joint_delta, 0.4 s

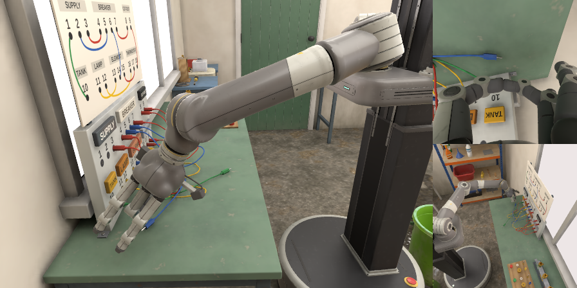R joints -64 87 -68 61 -109 -50 145, 776 372 71, 52 -15 -84, 42 90 9, 0, tips 0 -13 156, 30 98 175, 0 5 156, -30 97 175. Torso joints 819. Camera 623 925 479, -5 -91 -41, -100 7 -4

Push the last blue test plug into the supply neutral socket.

R502504502499504510499503t500497500i500503498m500503501r500504498
